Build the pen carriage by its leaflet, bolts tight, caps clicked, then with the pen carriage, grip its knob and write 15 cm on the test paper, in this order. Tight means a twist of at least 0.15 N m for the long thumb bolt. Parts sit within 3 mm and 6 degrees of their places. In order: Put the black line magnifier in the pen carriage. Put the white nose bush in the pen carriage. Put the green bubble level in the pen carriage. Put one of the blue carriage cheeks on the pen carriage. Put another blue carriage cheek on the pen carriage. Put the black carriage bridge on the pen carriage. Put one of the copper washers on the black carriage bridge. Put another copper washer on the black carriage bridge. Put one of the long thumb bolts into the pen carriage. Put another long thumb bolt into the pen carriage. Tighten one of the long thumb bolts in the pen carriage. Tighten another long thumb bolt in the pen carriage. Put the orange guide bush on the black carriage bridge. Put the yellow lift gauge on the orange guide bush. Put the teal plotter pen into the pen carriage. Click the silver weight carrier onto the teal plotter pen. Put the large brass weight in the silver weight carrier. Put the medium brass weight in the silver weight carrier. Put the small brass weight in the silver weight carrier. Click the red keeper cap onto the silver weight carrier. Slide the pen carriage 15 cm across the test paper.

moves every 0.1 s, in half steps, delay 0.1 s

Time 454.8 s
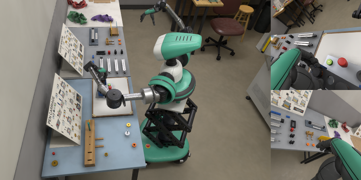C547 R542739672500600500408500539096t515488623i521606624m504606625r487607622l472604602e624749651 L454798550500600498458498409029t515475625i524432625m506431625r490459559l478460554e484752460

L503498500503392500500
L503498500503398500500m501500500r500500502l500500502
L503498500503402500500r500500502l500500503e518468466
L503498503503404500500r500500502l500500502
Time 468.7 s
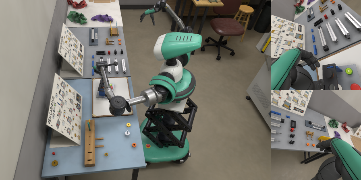C547 R540740671500600500407500537096t515488623i521606624m504606625r487607622l472604602e624749652 L454787548501600500535500406031t515476624i524430625m507431625r490460566l479461560e492750447

B469485554
B464482563
B463481566
B466483561
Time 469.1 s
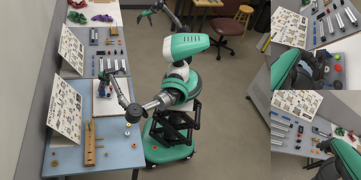C547 R533739662500600500402499522096t515488623i521606624m504606625r487607622l472604602e618749657 L469786526500600500550500413031t515476624i524430625m507431625r490460566l479461560e521750433

B473487549
B482492531
hold
hold
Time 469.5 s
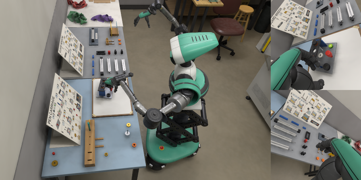C547 R529739656500600500401500512096t515488623i521606624m504606625r487607622l472604602e614749659 L478786515500600500558500419031t515476624i524430625m507431625r490460566l479461560e539750427

hold
hold
hold
L508494488
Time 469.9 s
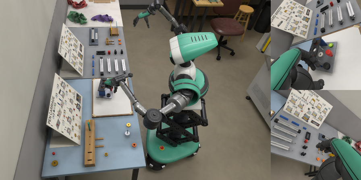C547 R529739656500600500401500512096t515488623i521606624m504606625r487607622l472604602e614749659 L478787515500600500558500418031t515476624i524430625m507431625r490460566l479461560e539750427

L512496471500502500500t500501500i500499500m500498500
L521500448500504500500
L530506430500508500500t500502500i500498500
L537510411500508500500
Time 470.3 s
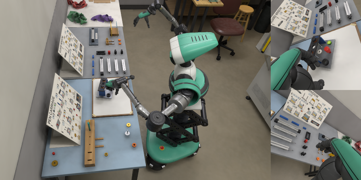C547 R529739656500600500401500512096t515488623i521606624m504606625r487607622l472604602e614749659 L481787506500600500556500417033t515477624i524429625m507429625r490460566l479461560e546751421

L541514403500508500500t500502500i500498500m500498500
L543516396499508498500
L543518396499510498500t500502500
L543520396499510498500i500499500
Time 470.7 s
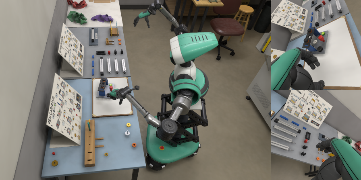C547 R529739656500600500401500512096t515488623i521606624m504606625r487607622l472604602e614749659 L490790486500600500551500414037t515479624i524427625m507427625r490460566l479461560e563752410

L542524398500510500500m500499500
L542526398502508499500
L542530398500508497500
L542532398499508498500
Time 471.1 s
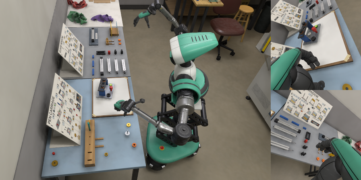C547 R529739656500600500401500512096t515488623i521606624m504606625r487607622l472604602e614749659 L499795466500600501545501411039t515480624i524426625m507426625r490460566l479461560e581752404

L541534400499510498500t500501500i500499500m500499500e570498490
L539536401499510498500e566504494
L539538401499508498500
L541540403499508498500
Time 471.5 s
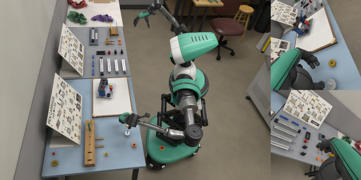C547 R529739656500600500401500512096t515488623i521606624m504606625r487607622l472604602e614749659 L507802446500600500539500408040t515481624i524426625m507425625r490460566l479461560e595752403

L540540405499508498500
L537538414499510498500
L530534424499508498500
L521528448500506500500
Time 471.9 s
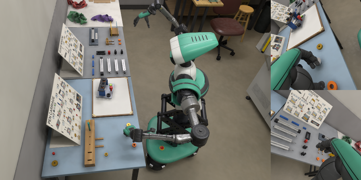C547 R529739656500600500401500512096t515488623i521606624m504606625r487607622l472604602e614749659 L515810429500600500534500406040t515481624i524426625m507425625r490460566l479461560e602751404

L514522467
L507512486
L503504495
L500500500
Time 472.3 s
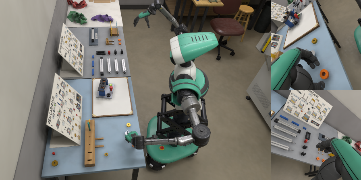C547 R529739656500600500401500512096t515488623i521606624m504606625r487607622l472604602e614749659 L517813424500600500533501405040t515481624i524426625m507425625r490460566l479461560e603751404

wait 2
L501508502
L504518505
L505524506
L504526505
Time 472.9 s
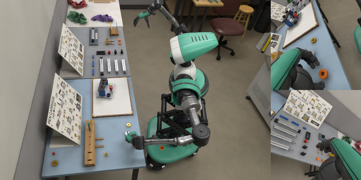C547 R529739656500600500401500512096t515488623i521606624m504606625r487607622l472604602e614749659 L517815425500600500533500405040t515481624i524426625m507425625r490460566l479461560e603751404

L501524502
L502520499
L502510499
hold
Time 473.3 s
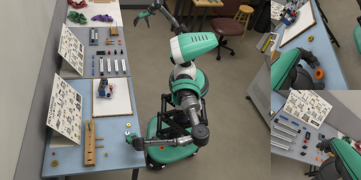C547 R529739656500600500401500512096t515488623i521606624m504606625r487607622l472604602e614749659 L517820425500600500533500405040t515481624i524426625m507425625r490460566l479461560e602751404

L500500500
Lt500497500i500502500m500502500
Lt500491500i500508500m500508500
Lt500488500i500512500m500511500
Lt500489500i500511500m500512500
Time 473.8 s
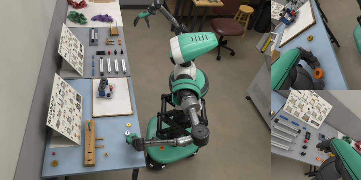C547 R529739656500600500401500512096t515488623i521606624m504606625r487607622l472604602e614749659 L518820425500600500533500405030t515475624i524430625m507430625r490460566l479461560e602751404

Lt500496499i499502500m500501500l500500499
Lt501490497i499502499m499502498r500500497l501499498
Lt502484495i499505498m499505497l501500497
Li499507497m499507497r500500497l501499497
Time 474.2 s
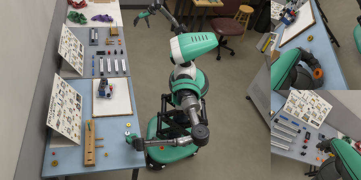C547 R529739656500600500401500512096t515488623i521606624m504606625r487607622l472604602e614749659 L518820425500600500533500405022t515471624i524434626m506434625r490460565l479461559e602751404

Lt501485495i499509497m500509497r500500497
Lr500500497l501500498
Lr500500497l500500498
Lr500500497l500500498
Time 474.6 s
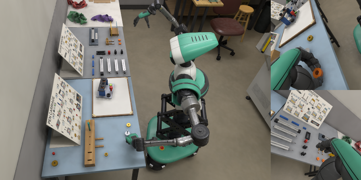C547 R529739656500600500401500512096t515488623i521606624m504606625r487607622l472604602e614749659 L518820425500600500533500405020t515469624i524435625m506435625r490460561l479461555e602751404

hold
Lr500499497l500499498
hold
hold
Lr499499499l500499499
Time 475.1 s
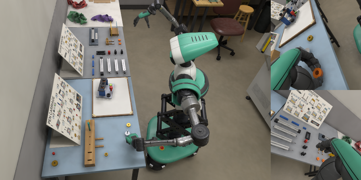C547 R529739656500600500401500512096t515488623i521606624m504606625r487607622l472604602e614749659 L518820425500600500533500405020t515469624i524435625m506435625r490459557l479459552e602751404

L502500499
hold
Lt500485496r500499499
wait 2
L500484500500498500500
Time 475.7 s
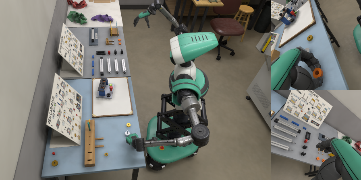C547 R529739656500600500401500512096t515488623i521606624m504606625r487607622l472604602e614749659 L518820425500600500533500405020t515470624i524435625m506435625r490458556l478458551e602751404

L498466501500496500500
L497442505500490500500
L493428516500484500500
L481430540500478500500
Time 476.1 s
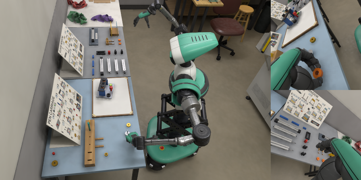C547 R529739656500600500401500512096t515488623i521606624m504606625r487607622l472604602e614749659 L517814425500600500536500407020t514470624i524436625m506435625r490458556l478458551e604750404

L468444567500474500500e492502499
L457460586501474502500e479504497
L452466595501474502500e465504496
L451470597503474500500
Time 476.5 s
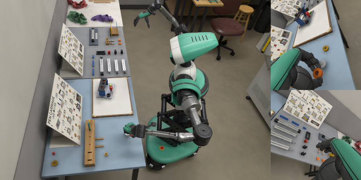C547 R529739656500600500401500512096t515488623i521606624m504606625r487607622l472604602e614749659 L512803437500600500551500414020t514470624i524436625m506435625r490458556l478458551e603750404

L451472600503474500500
L451474600501474502500
L452474601501474502500
L452476601501474502500
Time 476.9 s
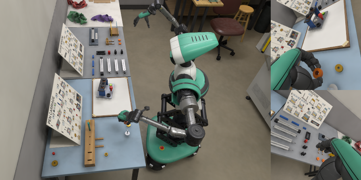C547 R529739656500600500401500512096t515488623i521606624m504606625r487607622l472604602e614749659 L500796459500600500567500426020t514470624i524436625m506435625r490458556l478458551e588750403

L452478601501474502500
L451480600501474502500
L451484600501474502500t502484495i498508498l500500499
R500500500 L451486600501474502500
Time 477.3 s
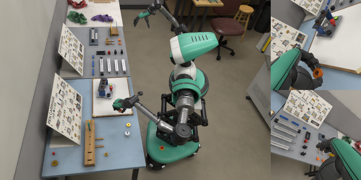C547 R529739656500600500401500512096t515488623i521606624m504606625r487607622l472604602e614749659 L490792479499600501579501439020t514470624i524436625m506435625r490458556l478458551e569753408

L451488600501474502500
L451490600500474503500e396502562
L451492600498474501500e397496574
L449494601498474501500e404496581
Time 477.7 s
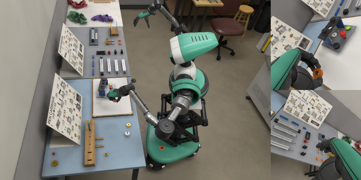C547 R529739656500600500401500512096t515488623i521606624m504606625r487607622l472604602e614749659 L480790499498600501589502454020t515470624i524435625m506435625r490458556l478459551e548754419

L449496601500474500500e410498592
L449500601501474502500e420496597
L451502600500474503500
L451500600500474503500
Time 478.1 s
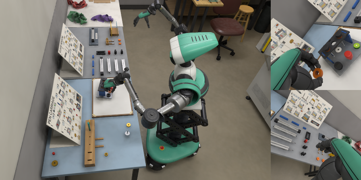C547 R529739656500600500401500512096t515488623i521606624m504606625r487607622l472604602e614749659 L471789517498600501595502469020t515470624i524435625m506435625r490458556l478459551e534753433

L451500597498472501500
L458502583498474501500
L466504565498478501500
L477508543498486501500
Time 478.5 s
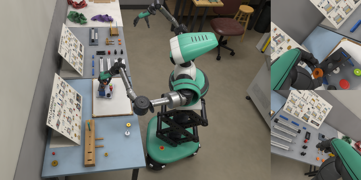C547 R529739656500600500401500512096t515488623i521606624m504606625r487607622l472604602e614749659 L461789536498600500599502486020t515470624i524435625m506435625r490458556l478459551e523753455

L484510527
L492508512501498502500
hold
hold
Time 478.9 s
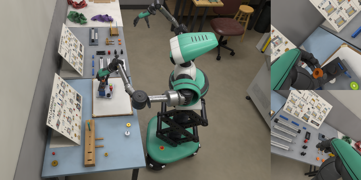C547 R529739656500600500401500512096t515488623i521606624m504606625r487607622l472604602e614749659 L457791543497600500600503493020t515470624i524435625m506435625r490458556l478459551e521753464

hold
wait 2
L499500498
hold
hold
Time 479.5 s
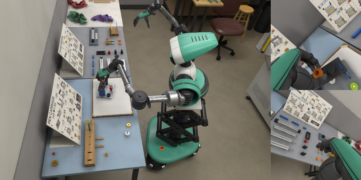C547 R529739656500600500401500512096t515488623i521606624m504606625r487607622l472604602e614749659 L457791543497600500600503493020t515470624i524435625m506435625r490458556l478459551e521753464

hold
L502508499e500496500
L502516499
L500524497
L500526497
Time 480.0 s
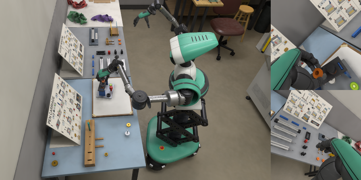C547 R529739656500600500401500512096t515488623i521606624m504606625r487607622l472604602e614749659 L457792542497600500600503493020t515470624i524435625m506435625r490458556l478459551e521753464

L500522497
L500514500
L500510500
L500506500
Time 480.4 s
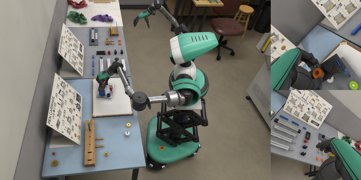C547 R529739656500600500401500512096t515488623i521606624m504606625r487607622l472604602e614749659 L457797542497600500600503493020t515470624i524435625m506435625r490458556l478459551e521755463

L502506499
L500506497
hold
L499502498
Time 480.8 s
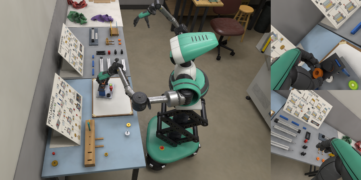C547 R529739656500600500401500512096t515488623i521606624m504606625r487607622l472604602e614749659 L457798542497600500600503493020t515470624i524435625m506435625r490458556l478459551e521756463

hold
hold
Lt501492498i499504499m500504499
Lt499500500i500501500m500501500
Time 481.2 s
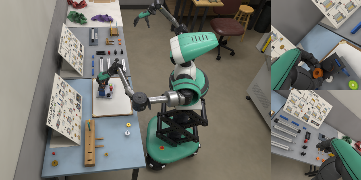C547 R529739656500600500401500512096t515488623i521606624m504606625r487607622l472604602e614749659 L457798542497600500600503493020t515470624i524435625m506435625r490458556l478459551e521756463

Lt500501500i500499500m500499500
Lt500501500i500498500m500498500
Lt500501500i500497500m500497500
Lt500502500i500497500m500497500
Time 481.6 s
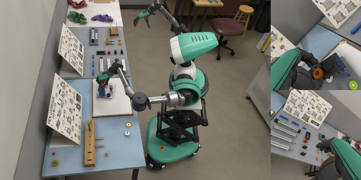C547 R529739656500600500401500512096t515488623i521606624m504606625r487607622l472604602e614749659 L457798542497600500600503493024t515472624i524434625m506434625r490458556l478459551e521756463

Lt500506500i500495500m500495500r500500503l500501503
Lt500505500r500501504
Lt500503500r500502507l501502506
Ll501501503
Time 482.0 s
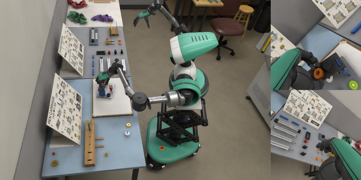C547 R529739656500600500401500512096t515488623i521606624m504606625r487607622l472604602e614749659 L457798542497600500600503493034t515477624i524429625m506428625r490458559l478460553e521756463

L500490500r500500504
L500476500r500500502l500500502
L498462488497498500500i500501500m500501500r500500502l501500504
L495454470494496500500r500500502l501501503
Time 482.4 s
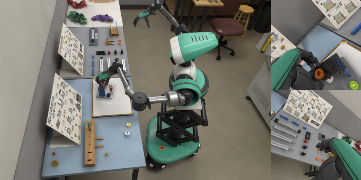C547 R529739656500600500401500512096t515488623i521606624m504606625r487607622l472604602e614749659 L457796542497600500600503493035t515478624i524428625m506428625r490459564l478461556e521755463

L488458442492494499500t500499500i500499500m500499500
L483474415492492499500t500494499i500502500m500502500e509480455
L479490395489492499500t500498500e515486443
L478496388489492499500t500497500i500504500m500504500e519492439
